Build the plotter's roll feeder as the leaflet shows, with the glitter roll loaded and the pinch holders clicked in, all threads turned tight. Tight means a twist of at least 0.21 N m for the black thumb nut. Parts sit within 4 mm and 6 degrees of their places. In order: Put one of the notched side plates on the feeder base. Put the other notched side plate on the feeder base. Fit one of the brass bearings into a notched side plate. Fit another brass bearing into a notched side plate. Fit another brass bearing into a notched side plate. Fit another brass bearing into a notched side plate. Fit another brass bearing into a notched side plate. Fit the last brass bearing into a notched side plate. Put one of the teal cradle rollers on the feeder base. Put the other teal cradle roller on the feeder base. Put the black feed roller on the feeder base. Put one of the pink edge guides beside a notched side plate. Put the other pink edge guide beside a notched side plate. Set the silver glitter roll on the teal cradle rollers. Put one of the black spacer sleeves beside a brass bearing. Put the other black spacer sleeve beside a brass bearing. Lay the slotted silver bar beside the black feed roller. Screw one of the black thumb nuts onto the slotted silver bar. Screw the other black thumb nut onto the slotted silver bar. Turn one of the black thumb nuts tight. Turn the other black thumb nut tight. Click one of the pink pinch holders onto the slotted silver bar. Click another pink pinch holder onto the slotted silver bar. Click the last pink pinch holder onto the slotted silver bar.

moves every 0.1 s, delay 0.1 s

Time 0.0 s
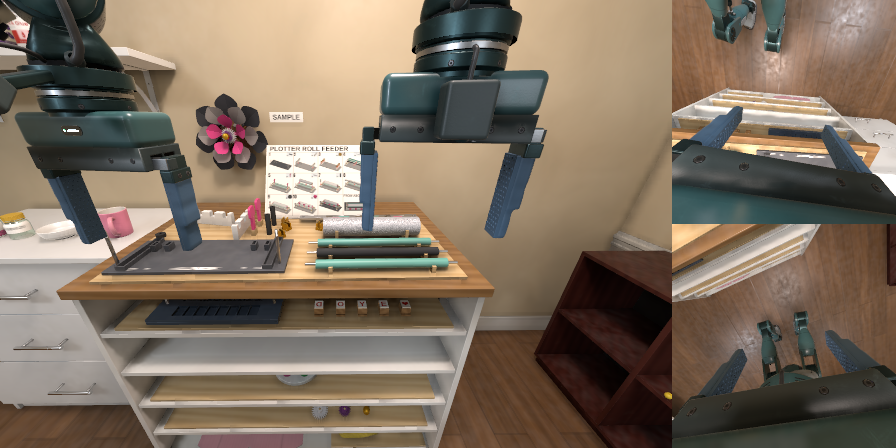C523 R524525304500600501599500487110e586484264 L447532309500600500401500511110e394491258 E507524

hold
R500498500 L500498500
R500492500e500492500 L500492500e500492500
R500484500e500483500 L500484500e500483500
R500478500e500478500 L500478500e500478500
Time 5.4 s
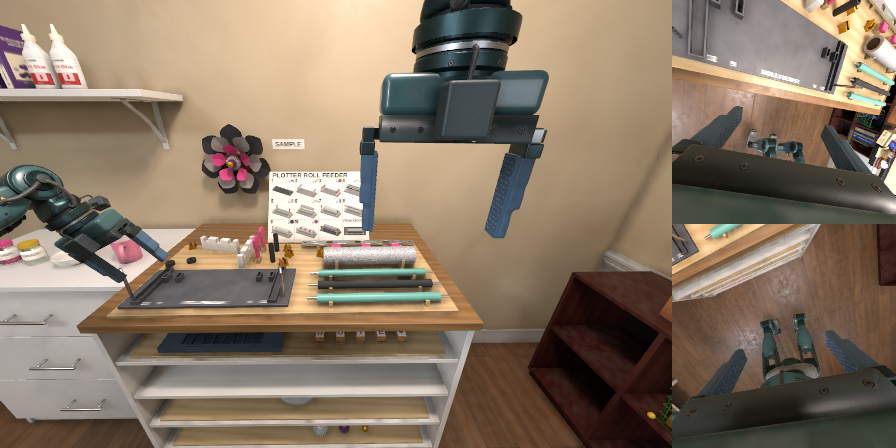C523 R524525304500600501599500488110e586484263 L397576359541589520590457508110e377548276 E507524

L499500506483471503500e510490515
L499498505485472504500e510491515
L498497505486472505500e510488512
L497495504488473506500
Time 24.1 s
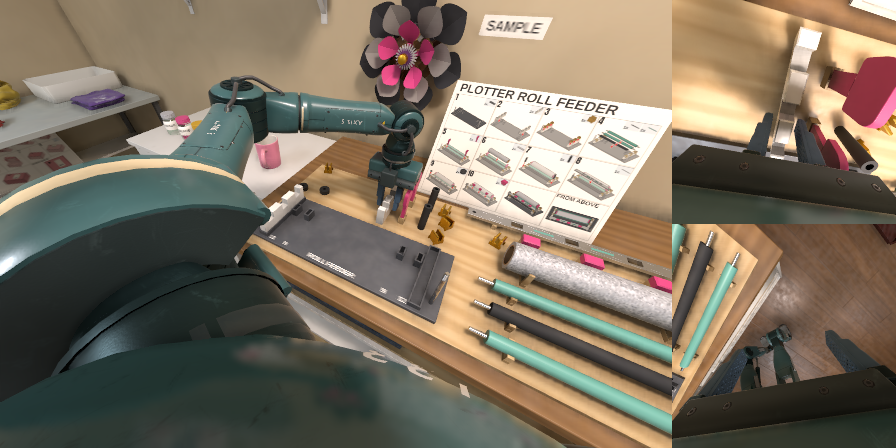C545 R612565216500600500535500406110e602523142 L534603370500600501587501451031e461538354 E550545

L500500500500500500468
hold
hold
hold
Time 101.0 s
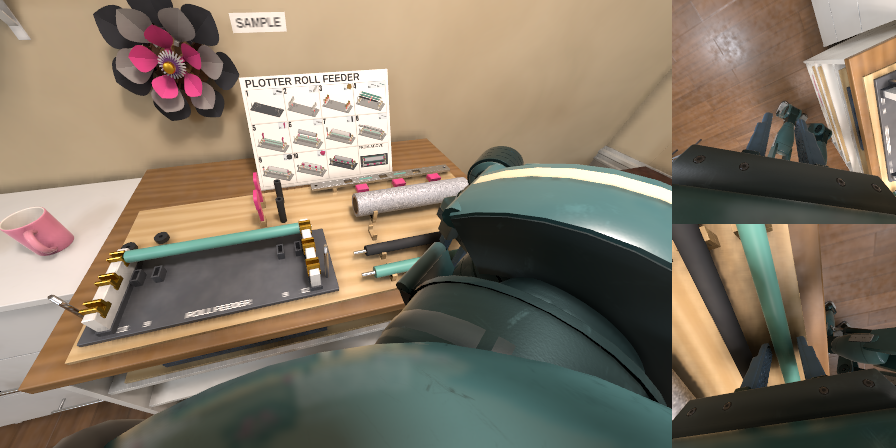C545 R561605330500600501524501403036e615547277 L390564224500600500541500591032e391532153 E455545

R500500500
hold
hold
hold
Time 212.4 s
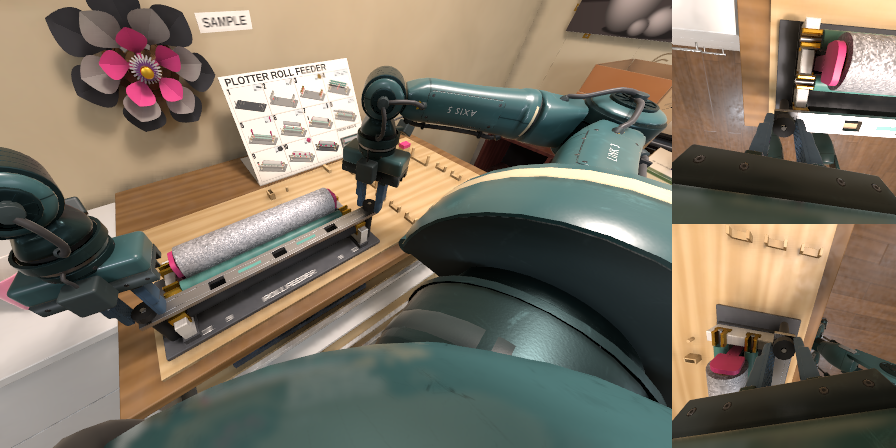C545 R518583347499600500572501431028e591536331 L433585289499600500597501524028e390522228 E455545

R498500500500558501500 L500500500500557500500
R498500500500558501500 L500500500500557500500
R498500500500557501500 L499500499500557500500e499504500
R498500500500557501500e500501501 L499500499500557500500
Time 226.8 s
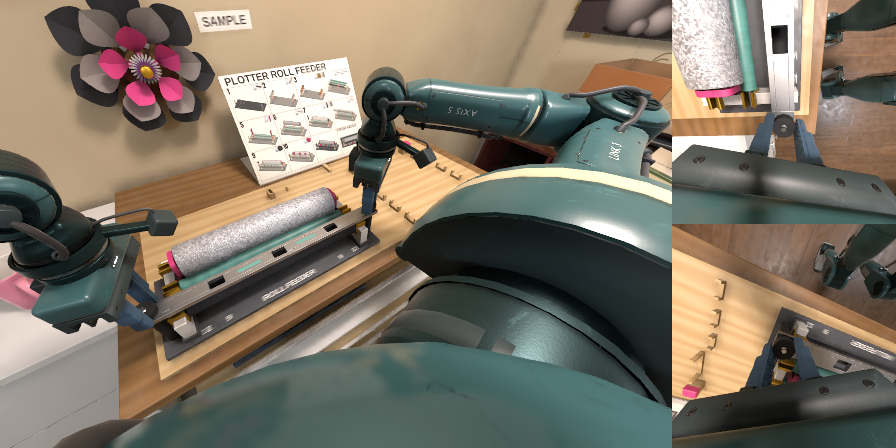C545 R518584347499600501455500411028e591535330 L433585289500600501523501403028e389527227 E455545

R499500500500558500500 L498500500500556500500
R499500500500558500500 L498500500500556500500
R499500500500558500500 L498500500500555500500
R499501500500557500500 L498500501500554500500
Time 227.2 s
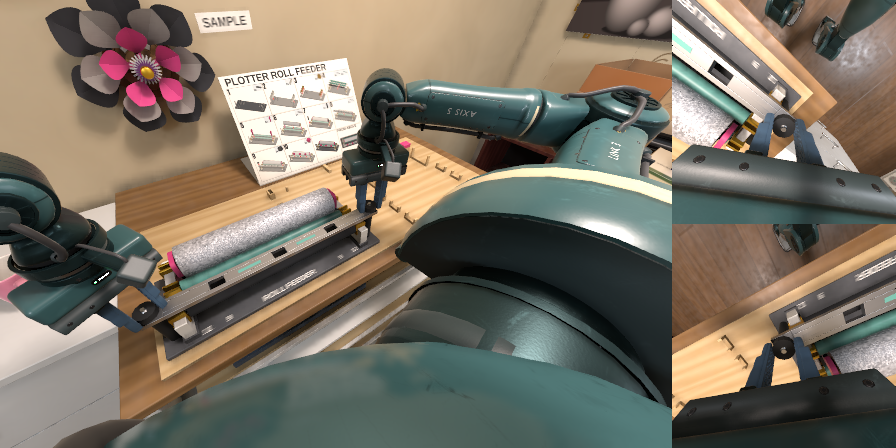C545 R518584347499600501403500475028e591535331 L433585289500600501446501416028e388529227 E455545

R499501500500557501500 L498500501500547500500
R499501500500557501500 L498500501500539501500e500499500
R499501500500558500500 L498500501500535501500
R499501500500558501500 L498500501500534500500
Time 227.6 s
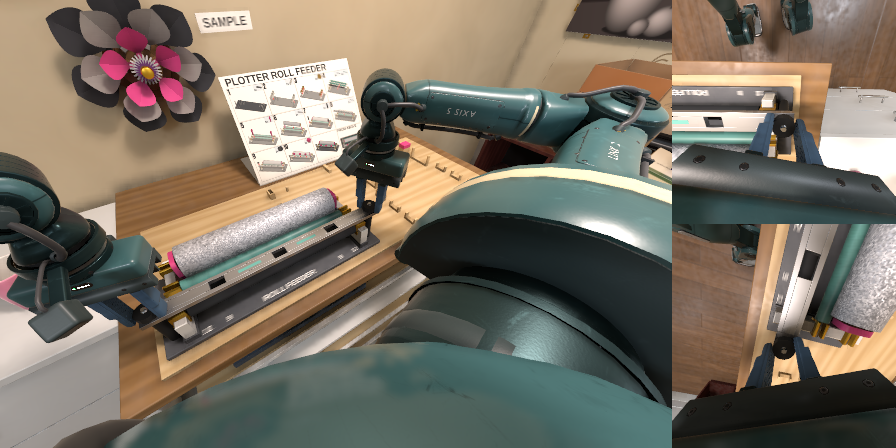C545 R518584347500600501423499564028e591535331 L433585288501600500403501475028e388530227 E455545

R499501499500553501500 L498500501500534501500
R499501499500545500500 L499500501500532501500
R499501499500528500500 L499500501500521500500
L499500501
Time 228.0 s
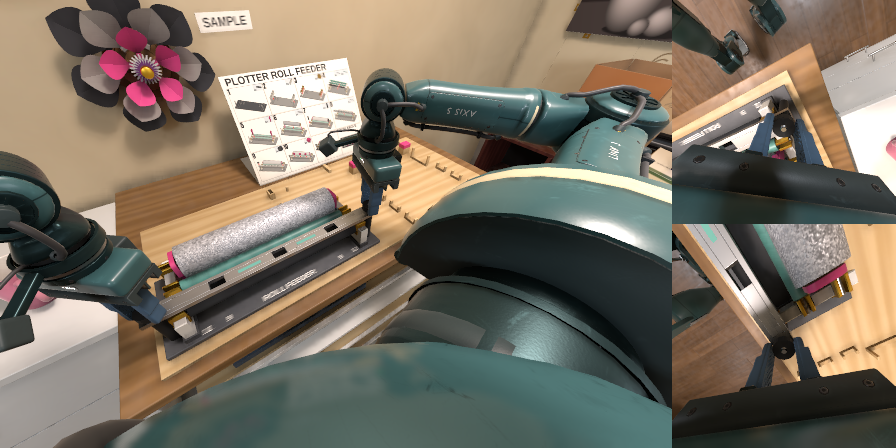C545 R518584347500600500478499598028e591535331 L433585288500600500401500515028e388531228 E455545

hold
hold
R499500500500500500510
R499500500500500500509
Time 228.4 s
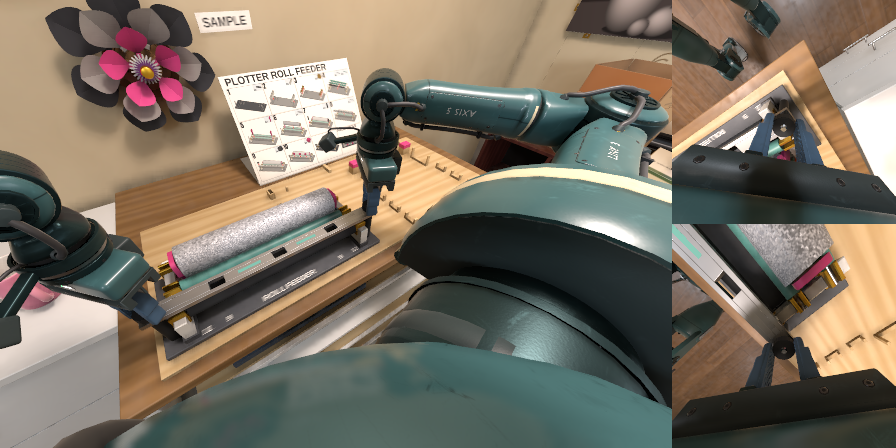C545 R518584347500600500488500599029e591535331 L433585288500600499402500521028e388531228 E455545

R500500500
hold
R500500500500489500500
R500500500500471500500
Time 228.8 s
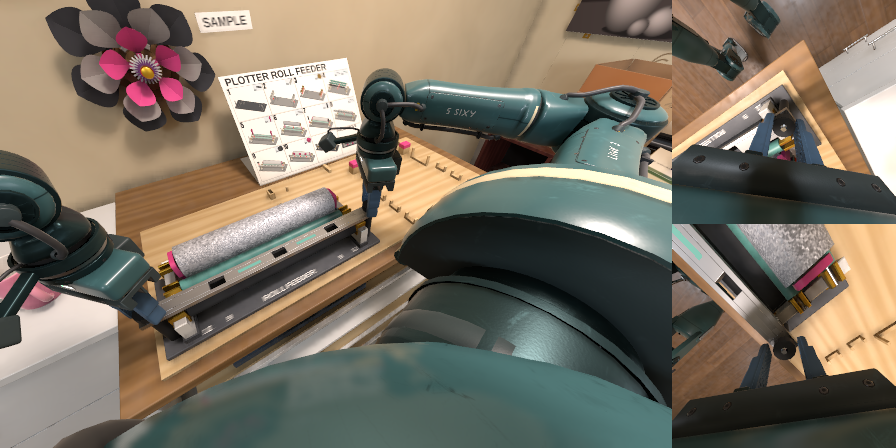C545 R518584347500600500488499599037e591535331 L433585289500600499402501522028e388531228 E455545

R500500501500456500500
R500501501500447500500
R499500501500444500500
R499500500500442500500
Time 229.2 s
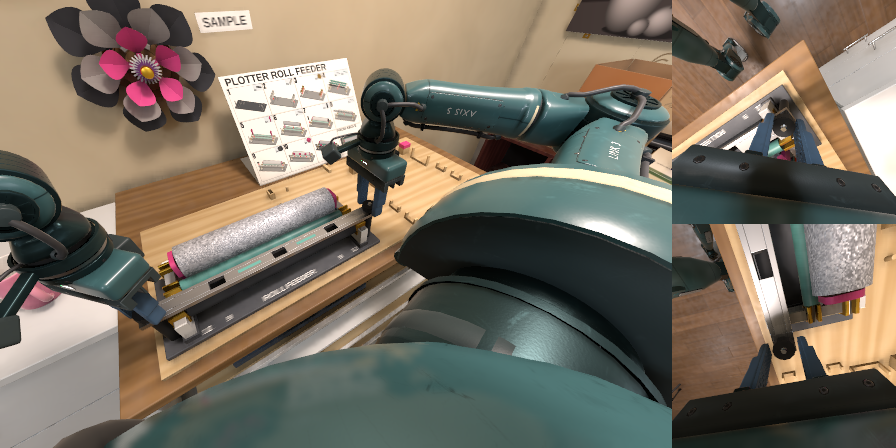C545 R518584347500600501436499577037e591535331 L433585288500600499402501522028e388531228 E455545

R499500500500442500500
R500500500501442500500
R500500500501442500500
R499500500500442500500
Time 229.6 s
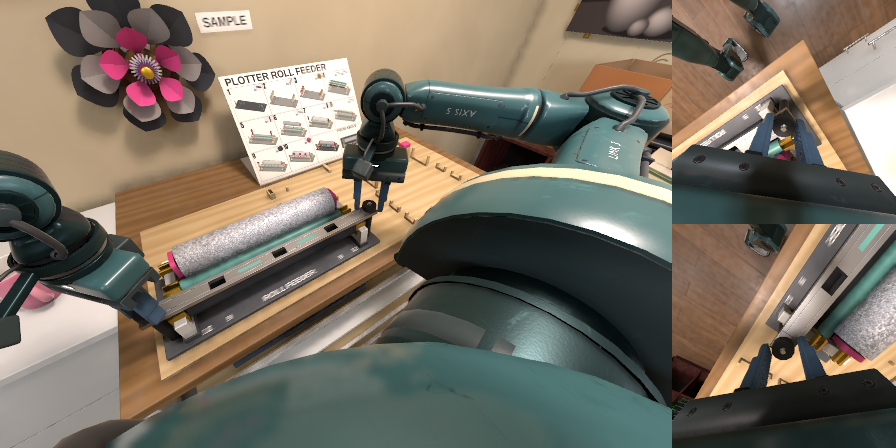C545 R518584347499600501400499502037e591535331 L433585288500600499402501522028e388531228 E455545

R499500500500442500500
R499500500500442500500
R500500500500442500500
R500500500500443500500
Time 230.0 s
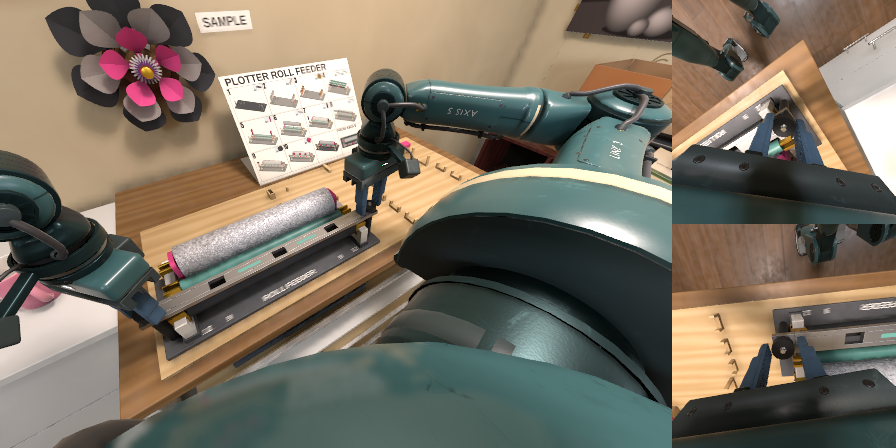C545 R517584347499600501441500419037e591535330 L433585289500600499402501522028e388531228 E455545

R500500500500443500500
R499500500500442500500
R499500500500444500500
R500500500500449500500
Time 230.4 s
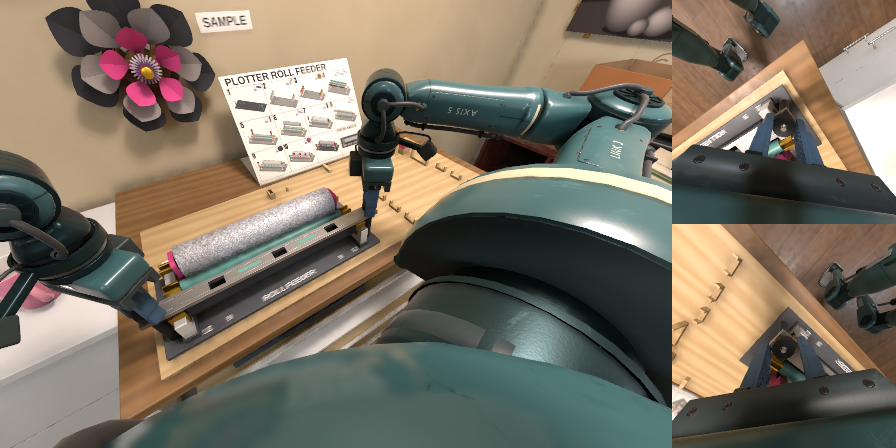C545 R517584347498600500521501402037e591535331 L433585288501600499402501522028e388531228 E455545

R500500500500463500463
R500500500500482500500
hold
hold
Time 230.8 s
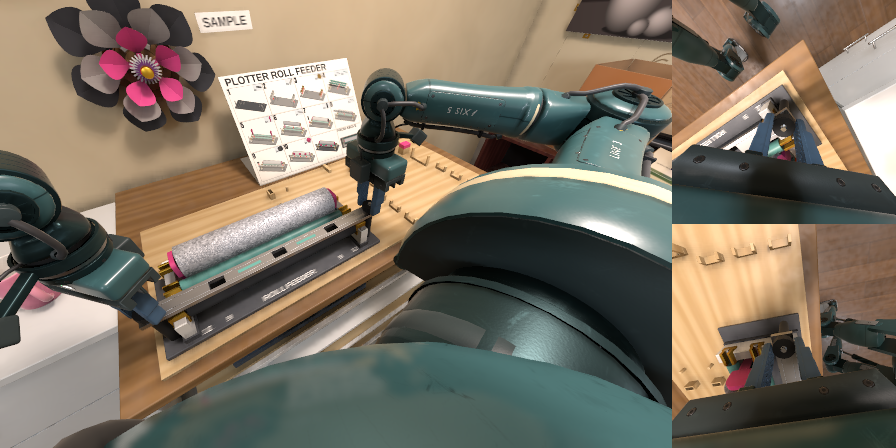C545 R518584347499600500560501420029e591535331 L433585289501600499402501522028e388531228 E455545

R500501500501510500500
R500501501500527500500
R500501501500542500500
R500501501500551500500
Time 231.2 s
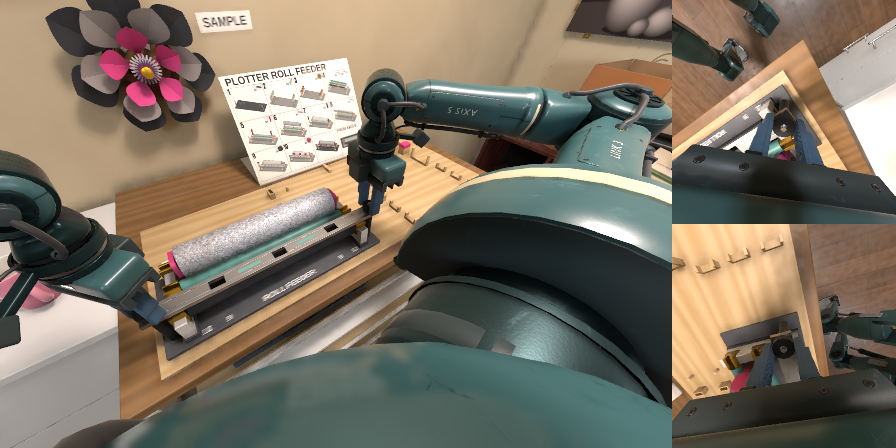C545 R518584347498600500546501411028e592534330 L433585289501600499402501522028e389531228 E455545

R500501500500555500500
R500501500500556500500
R500501500500556500500
R500501500500556500500
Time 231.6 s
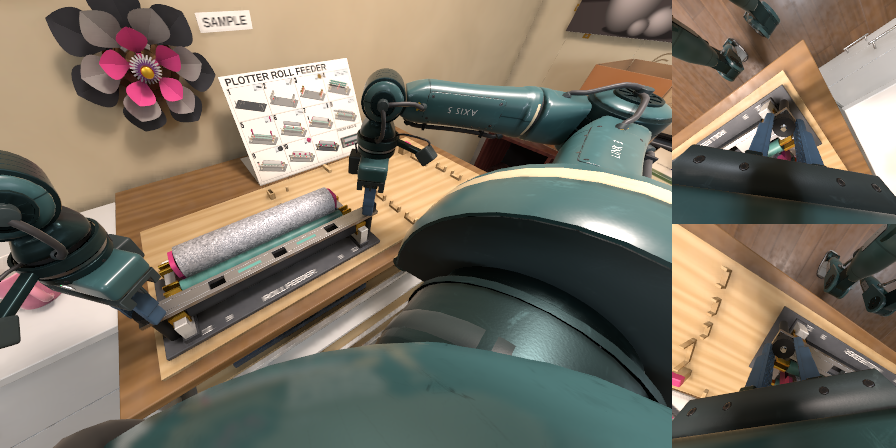C545 R518584347498600501470500405028e592534330 L433585288501600499402501522028e388531228 E455545

R500501499500556500500
R500501499500555500500
R500501499500555500500
R500501499499556500500
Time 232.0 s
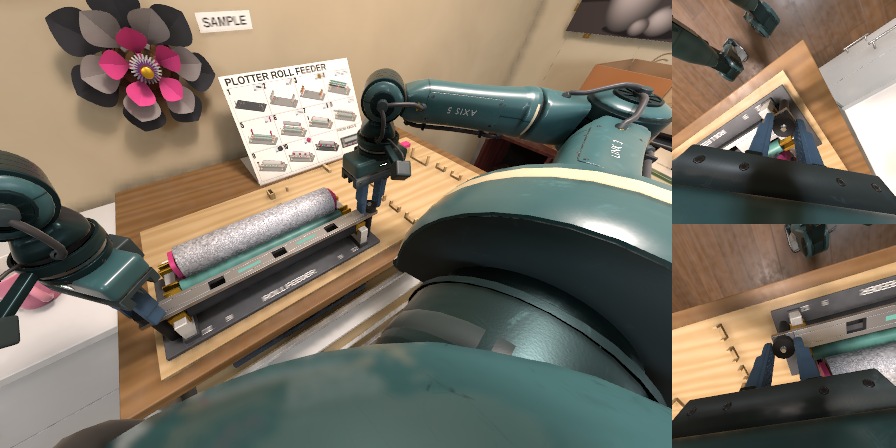C545 R518584348499600501410500457028e591534330 L433585288501600499403501522028e388531228 E455545

R500501498499556501500
R499501498500556501500
R499501498500550501500
R499501498500542501500
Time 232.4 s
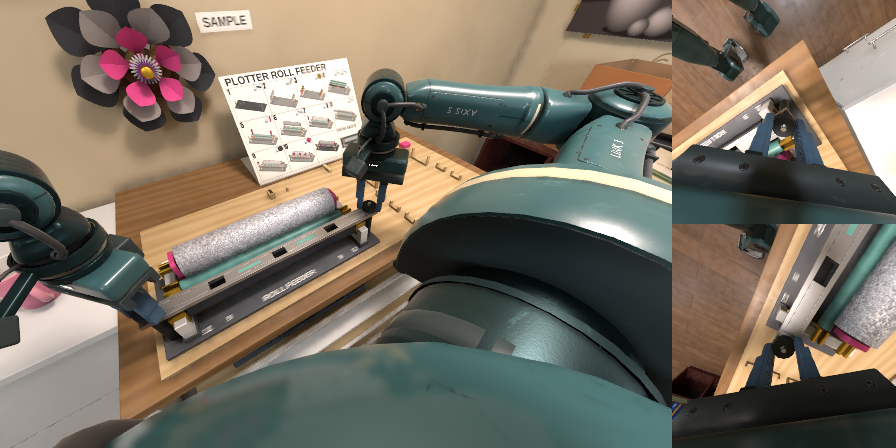C545 R518584348500600501411499545028e591534330 L433585288501600499403501522028e388531228 E455545

R498501498499536501500
R498501498500533501500
R498501498500533501500
R498501499500533501500
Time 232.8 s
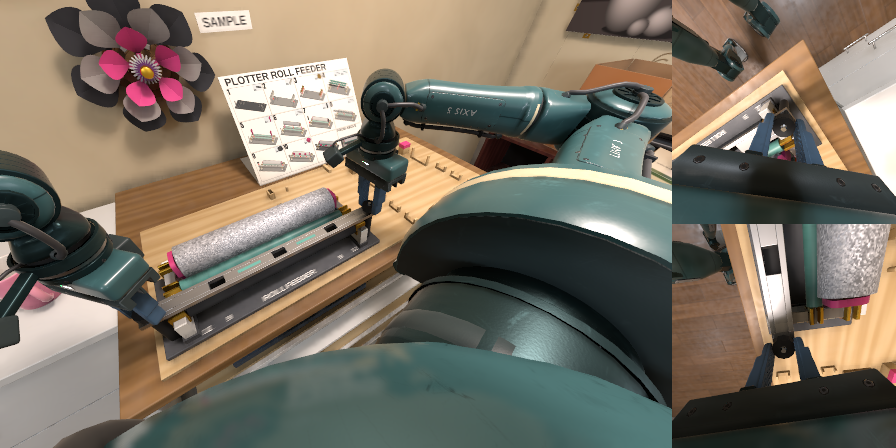C545 R518584347500600501441499581028e591534331 L433585288500600499403501522028e388531228 E455545

R498501499500526501500
R498501499500514501500
hold
hold
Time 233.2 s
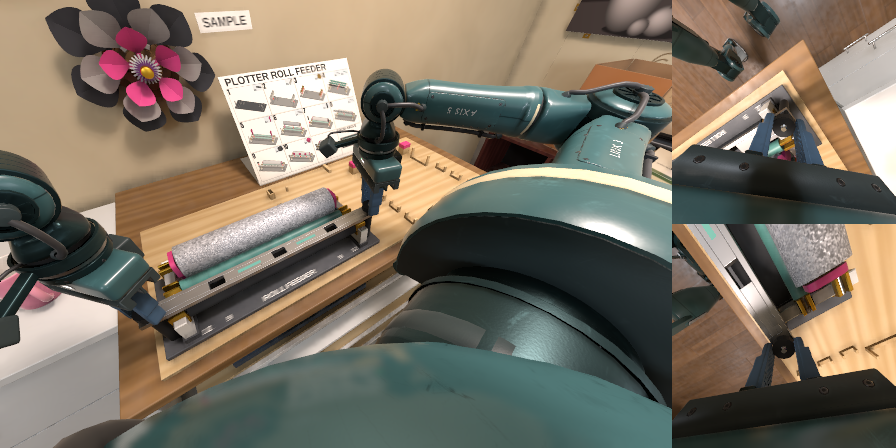C545 R518584347500600501472499596028e591534330 L433585288501600499403501522028e388531228 E455545

R498501499499501501510 L499500501500501500510
R498501499499501501509 L499500501500501500509
hold
R499500500500500500500
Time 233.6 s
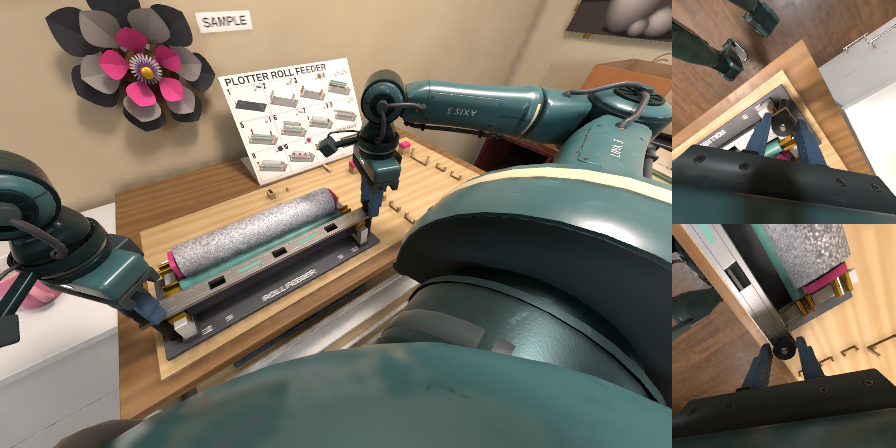C545 R518584347500600501473499596037e592534330 L433585289500600499403501523037e389531228 E455545

R500499500
hold
hold
hold
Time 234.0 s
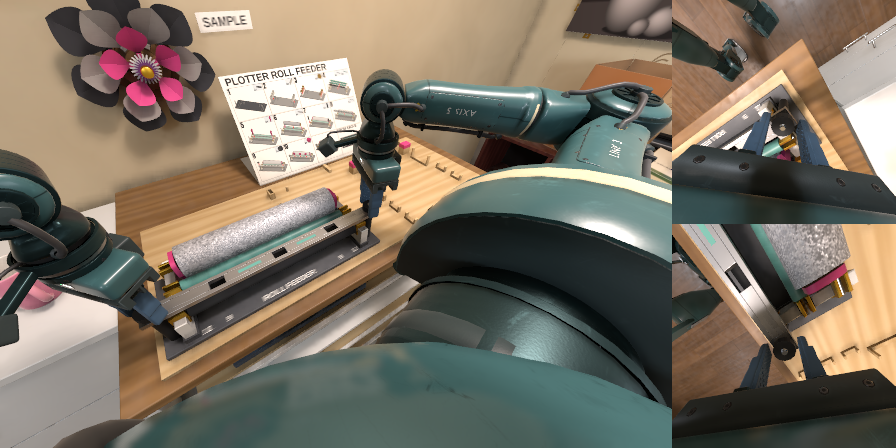C545 R518584347500600501473499596037e591534331 L433585289501600499403501523037e389531228 E455545

R500489500 L500489500
R500478500 L500478500
R500474500 L500473500
R500476500 L500476499
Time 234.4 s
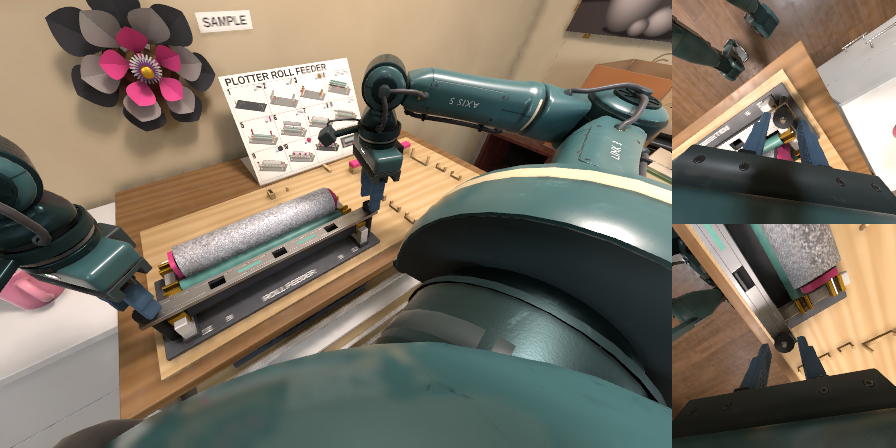C545 R518578347499600501473499596037e591535331 L433579289501600499403501523037e389529228 E455545

R500485500 L500485500
R500495500 L500495500
hold
hold
R500500500 B500499501
